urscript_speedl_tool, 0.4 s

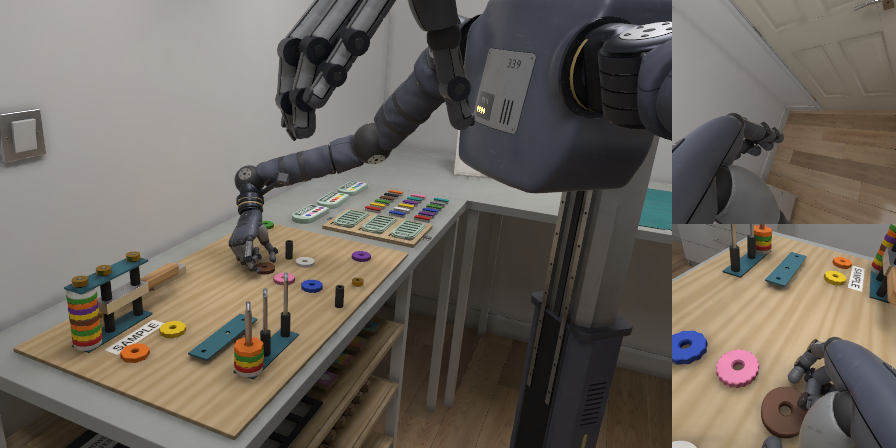R -137 555 1196, 43 88 -18, -39 0 -92, 36, tips 15 12 112, 15 82 113, 6 44 74, -10 40 66, -22 39 59. L 33 61 380, 0 100 0, 96 0 29, 96, tips 15 12 123, 21 -106 124, 4 -106 125, -13 -107 122, -28 -104 102. Camera 1423, 1 35 94, 100 -4 0

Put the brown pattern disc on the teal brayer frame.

speedl(in_tool([-0.009, 0.000, 0.016, 0.00, 0.00, 0.00]), a=5) # right
rq_move(159) # right
set_thumb([0.000, 0.000, 0.000]) # right
set_index([0.000, 0.000, 0.000]) # right
set_middle([0.000, 0.000, 0.000]) # right
set_ring([0.000, 0.000, 0.000]) # right
set_little([0.000, 0.000, 0.000]) # right
speedl(in_tool([0.000, 0.000, 0.000, 0.00, 0.00, 0.00]), a=5) # left
rq_move(0) # left
set_thumb([0.000, 0.000, 0.000]) # left
set_index([0.000, 0.000, 0.000]) # left
set_middle([0.000, 0.000, 0.000]) # left
set_ring([0.000, 0.000, 0.000]) # left
set_little([0.000, 0.000, 0.000]) # left
